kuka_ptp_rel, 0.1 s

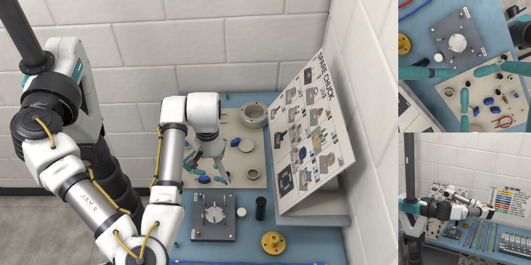R joints 71 48 -72 138 84 -103 -35, 404 -128 151, 0 -1 -100, -54 84 -1, 34, tips 0 -23 167, 20 12 167, -20 12 167. Torso joints 435. Base. Camera 482 -727 1073, -10 64 -76, 99 5 -9

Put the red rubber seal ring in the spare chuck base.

PTP_REL {A1 1.27, A2 -2.45, A3 -2.58, A4 -0.70, A5 -0.67, A6 1.30, A7 0.15}
GRIP(34.3)
